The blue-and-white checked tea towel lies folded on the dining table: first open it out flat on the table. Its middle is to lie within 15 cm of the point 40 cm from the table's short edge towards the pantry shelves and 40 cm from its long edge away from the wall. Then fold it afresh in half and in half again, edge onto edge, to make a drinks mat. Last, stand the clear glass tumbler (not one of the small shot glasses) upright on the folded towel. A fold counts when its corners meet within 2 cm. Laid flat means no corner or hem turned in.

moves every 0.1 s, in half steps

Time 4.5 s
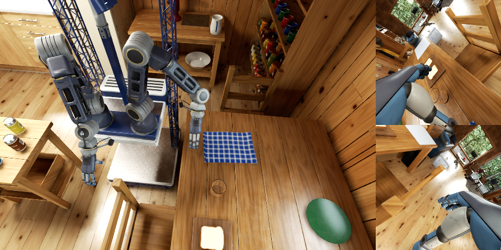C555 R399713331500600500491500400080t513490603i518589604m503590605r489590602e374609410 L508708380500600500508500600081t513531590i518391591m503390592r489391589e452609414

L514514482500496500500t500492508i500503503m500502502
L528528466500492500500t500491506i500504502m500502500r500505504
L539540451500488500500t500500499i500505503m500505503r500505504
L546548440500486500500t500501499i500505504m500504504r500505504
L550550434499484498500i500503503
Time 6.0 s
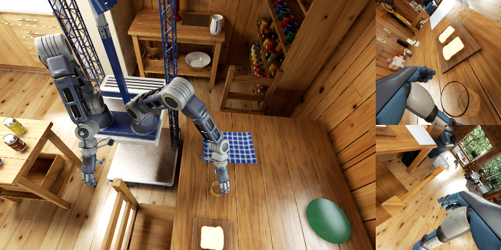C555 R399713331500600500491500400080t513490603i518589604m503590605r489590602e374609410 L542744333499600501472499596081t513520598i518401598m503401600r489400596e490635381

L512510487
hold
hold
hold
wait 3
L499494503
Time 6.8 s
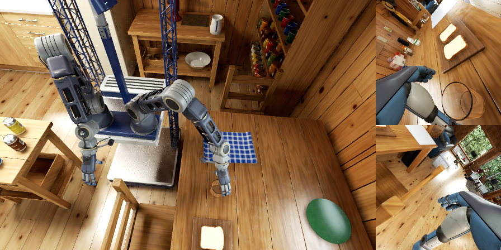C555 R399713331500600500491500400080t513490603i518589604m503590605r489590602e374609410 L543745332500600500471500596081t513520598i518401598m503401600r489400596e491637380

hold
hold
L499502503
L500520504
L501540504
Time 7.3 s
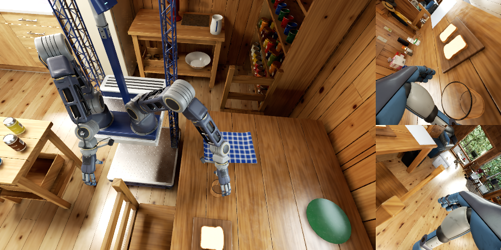C555 R399713331500600500491500400080t513490603i518589604m503590605r489590602e374609410 L543747333500600501471499596081t513520598i518401598m503401600r489400596e491637380

L501552502
L501554504
L499546503
L499534503
L501516502
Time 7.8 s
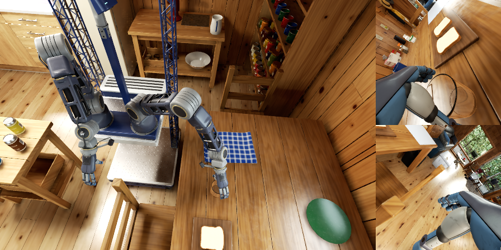C555 R399713331500600500491500400080t513490603i518589604m503590605r489590602e374609410 L543760333500600500471499596081t513520598i518401598m503401600r489400596e498645378

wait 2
L499498503
hold
Lt500497502i500505504m500506504r500507504
Lt500488506i500511507m500512506r500513506
Li500513507m500512505r500512505
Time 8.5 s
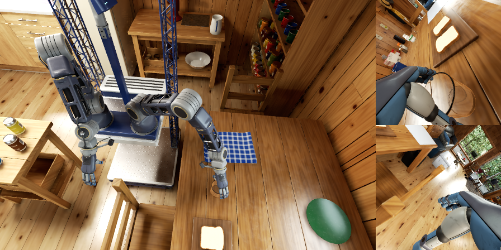C555 R399713331500600500491500400080t513490603i518589604m503590605r489590602e374609410 L543760333500600500471500596081t513517600i518405601m503406603r489406600e498646378

Li500515504m500512502r500511502
Lt500488502i500501501m500511501r500513501
Lt500496501i500501500m500500501r500504500
Lt500488503i500504501m500499500
Lt500483503i499510503m500501500
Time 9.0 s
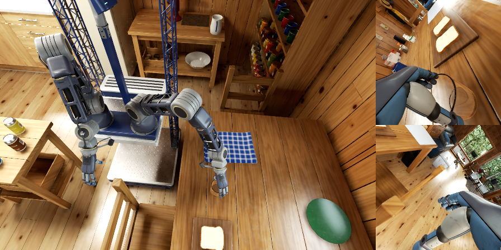C555 R399713331500600500491500400080t513490603i518589604m503590605r489590602e374609410 L543760333500600500471500596081t512510603i518412605m503416606r489419602e498646378

Lt501479504i499511503
Lt501475504i499513503m500507500r500502500
Li500514503r500504500
hold
hold
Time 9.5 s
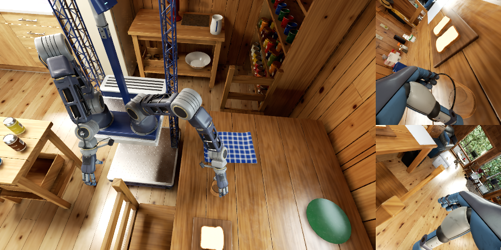C555 R399713331500600500491500400080t513490603i518589604m503590605r489590602e374609410 L543760333500600501471499596079t512507604i518414605m503419606r489421602e498646378

hold
L498498501
L498482501
L500466500
L500456500
L499456503i499513502m500507500r500501500
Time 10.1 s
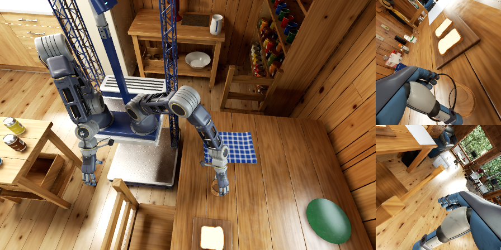C555 R399713331500600500491500400080t513490603i518589604m503590605r489590602e374609410 L543755333500600501471499596077t513506605i518414605m503418606r489421602e496642379

L498470501
L500488500t501480503r500504500
hold
hold
L510496486500496500500t499479503i499510502r501501500
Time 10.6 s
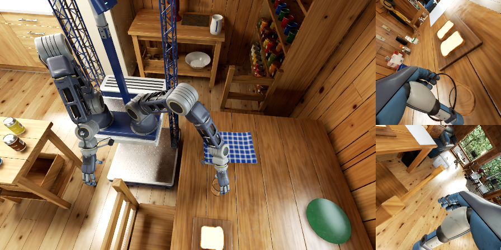C555 R399713331500600500491500400080t513490603i518589604m503590605r489590602e374609410 L543752333500600501471499596077t514507605i518416605m503418606r489422602e494640379

L524494467500492500500
L539494449499488498500
L551494436497484499500r500503501
L555494426498482501500
L557494423500482500500
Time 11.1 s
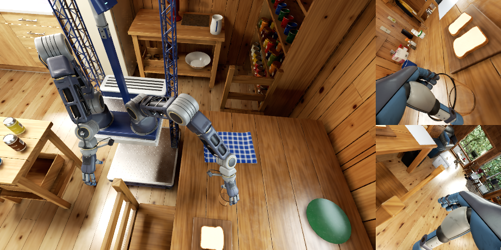C555 R399713331500600500491500400080t513490603i518589604m503590605r489590602e374609410 L554751318499600500460500591077t513506605i518415605m503418606r489422602e495648370

L557494423499482498500
L558494422499480498500
L559494424499480498500
L557494425499482498500t498480503m501508500r501502500
L548504435498484501500
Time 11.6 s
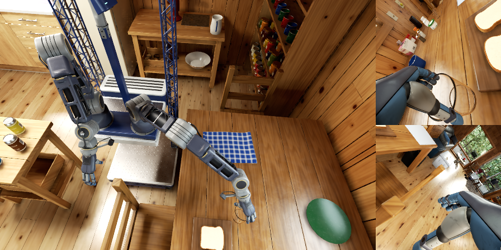C555 R399713331500600500491500400080t513490603i518589604m503590605r489590602e374609410 L570751297500600501445499583077t513506604i517415605m503418606r489422603e494669355

L536516448498488501500
L521526471497492499500
L507530491
L502524499
L498514501
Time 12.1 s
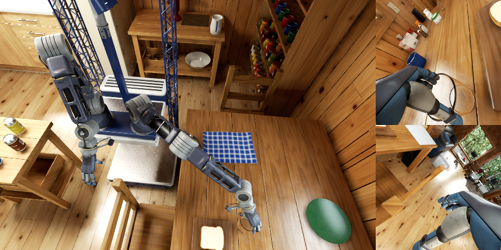C555 R399713331500600500491500400080t513490603i518589604m503590605r489590602e374609410 L575759289500600500440500580078t512507604i518416605m504418606r490421602e496684352

L499504503
hold
hold
Rt500511501i500488501m500488500r500488500 L499502503t500490502i500505501m500504500r500501500
L499504503t500501500i500501500m500501500r500501500
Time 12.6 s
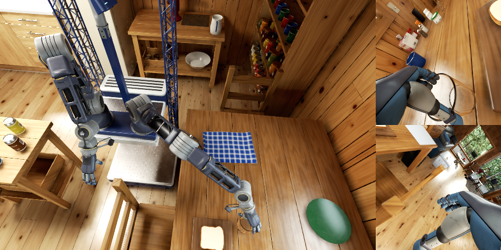C555 R399713331500600500491500400074t513495605i518582606m503583605r490583603e374609410 L575759289500600500440500580078t512507604i518415605m504417606r490421602e496684352

Rt500513501i500488500m500488500r500489500 L499504503t500502499i500498500m500498500r500498500
Rt500511500i500490500m500488500r500489500 Lt500504498i500496499m500496500r500495500
Rt500505500i500498500m500498500r500494500 Lt499509495i500490495m500487496r500485497
Rt501520498i500489499m500494499r500494500 Lt500511494i499490494m500487496r500484496
Rt500502500i500499500m500499500 Lt500506497i499488493m500491497
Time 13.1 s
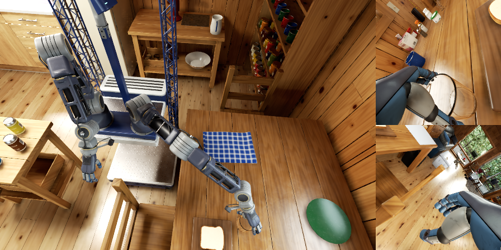C555 R399713331500600500491500400043t513514604i518568605m503572605r490571602e374609410 L575760289500600500440500580081t512518599i518406602m504405602r490406600e497685352

Rt501518497i500489499m500492499 L500492500i500494496
Rt500495500i500501500m500498500 L500470500i500497498m500499499r500498499
L500444504i501499499
L499426515
L499424530502502499500
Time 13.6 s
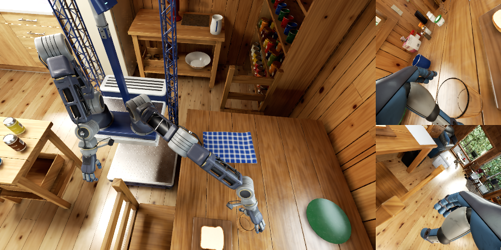C555 R399713331500600500491500400044t513511604i518568605m503569605r490570602e374609410 L575748291500600500440500580081t513518599i518405602m504403601r490403598e495678353

Ri500501500 L501440559500504500500e489430517
L503462588500504500500i500497498e497424533
L505476603500504500500i500497498e507426547
L502480597500506500500i500497498
L500488562i500497498
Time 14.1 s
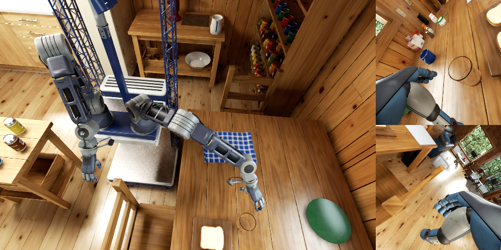C555 R399713331500600500491500400045t513511604i518568605m503569605r490570602e374609410 L576740314501600500443501582081t513518599i518406602m504403601r490403598e496659362

Li500497498
Li500497498
Re492500495 Li500497498
L499496503i500497498
Li500497498
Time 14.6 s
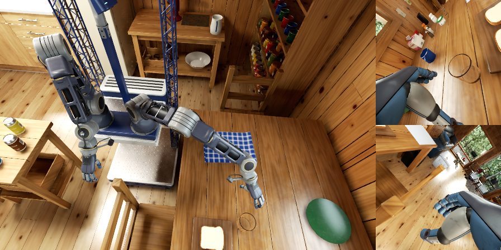C555 R399713331500600500491500400045t513511604i518568605m503569605r490570602e373609409 L576740315500600500443500582081t513518599i518406602m504403601r490403598e496657364

R503500501e492502495 L500496504i500497498
R518502496502496499500e491504482 L501492536500502500500
R534504487503494497500e496506467 L502486578500504500500
R552504485503490497500e501508457 L505480603500504500500
R559506482503488497500 L502482606500504500500
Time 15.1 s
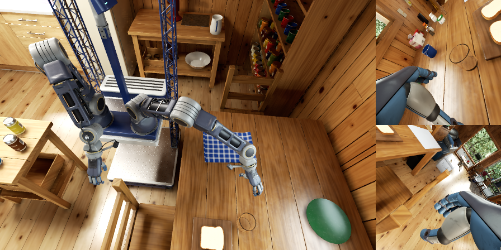C555 R408714328501600502497502400045t513511604i518568605m503569605r490570602e372610403 L577737331501600500445500584081t513518599i517406602m504403601r490403598e497651371

R566510482503486497500 L501482604501506502500
R571512484503486497500 L500482607501506502500
R576512486503486497500 L497484606500506500500
R579514489503484497500 L495484607
R584518492503484497500 L495484607500502500500e502478546
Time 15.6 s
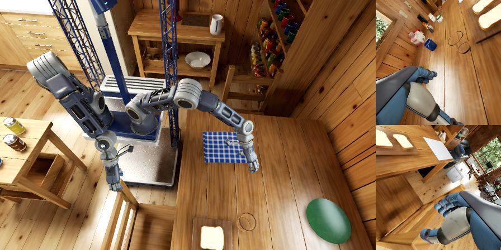C555 R428718324503600506511506401045t513511604i518568605m503569605r490570602e375615388 L577733359500600500449500586081t513518599i517406602m504403601r490403598e499641387

R590520494504484499500 L493484605
R594522499504482499500 L492486603
R596522505503480497500e534538442 L491486606
R600524509501480497500e542542446 L489488607
R601528513502482499500 L486488606
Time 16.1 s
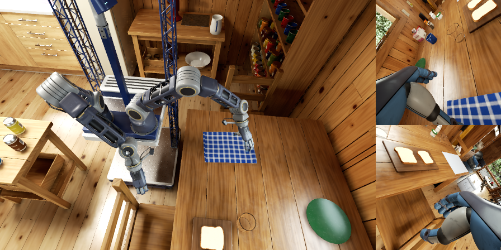C555 R455725324503599510528509404045t513511604i518568605m503569605r490570602e384625373 L575730387500600500449500586081t513518599i517406602m504403601r490403598e500636400

R604530521500480500500 L486490606
R604532527499478498500 L484490606
R605532535499478498500 L484488606
R605534540499478498500 L484488604
R603534547497478499500e569554485 L484490604
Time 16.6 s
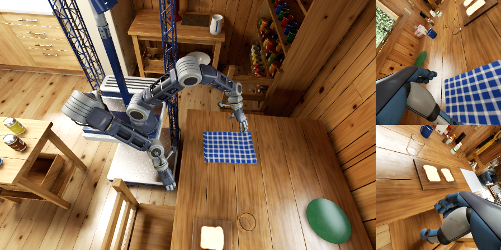C555 R483735332501599511547509412045t513511604i518568605m503569605r490570602e401638364 L571727415500600500449500586081t513518599i517406602m504403601r490403598e500634413

R601536552497478499500 L482490605
R599536559497478499500 L482490605
R597536564496476500500 L484490604
R591536571496476500500 L486490599e511514541
R585536573495478498500 L487490590500502500500
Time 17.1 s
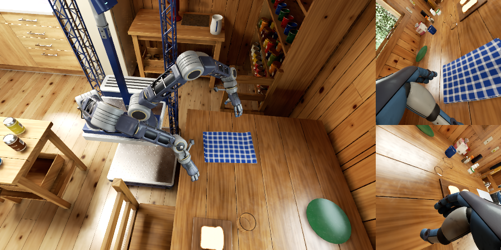C555 R510745348499600508565507424045t513511604i518568605m503569605r490570602e421653365 L567725443500600500450500586081t513518599i517406602m504403601r490403598e501636425

R580536577495478498500 L489494566
R577534580495478498500 L492496541
R571532580495478498500e554548531 L496496518
R564532580495478498500e550548530 L496498508
R558530581496480500500
